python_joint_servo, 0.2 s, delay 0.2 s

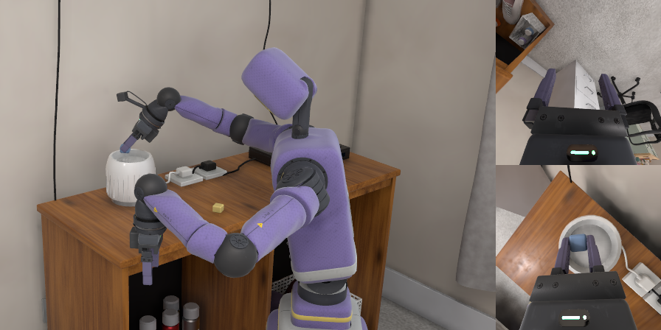R joints 87 54 -51 80 65 -76 -164, 545 -294 165, 64 3 -77, 4 -100 0, 25. L joints 72 60 -45 106 81 -112 39, 379 252 86, 0 0 -100, 0 100 0, 68. Torso joints 181. Camera 140 1584 814, 4 -94 -34, -100 -5 4
right.servo_j([1.526, 0.950, -0.891, 1.404, 1.128, -1.328, -2.854])
right.gripper.move(0.025)
left.servo_j([1.261, 1.052, -0.784, 1.857, 1.410, -1.947, 0.675])
left.gripper.move(0.068)
torso.move(0.181)

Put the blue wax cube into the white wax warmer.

right.servo_j([1.470, 0.966, -0.898, 1.430, 1.117, -1.285, -2.839])
right.gripper.move(0.020)
